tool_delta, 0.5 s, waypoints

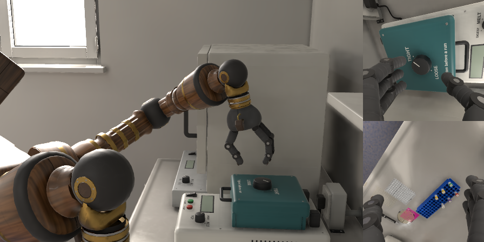R -96 429 492, 0 100 0, 77 0 64, 126, tips 0 -75 145, 23 74 147, 0 74 147, -23 74 147. L 193 371 1097, 26 97 -3, -91 25 32, 61, tips 0 38 145, 23 -36 147, 0 -40 147, -23 -35 146. Camera 653, 0 24 97, 100 0 0

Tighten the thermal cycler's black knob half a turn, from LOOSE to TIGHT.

L516510461518497499544t500524500i500475500m500476500r500475500
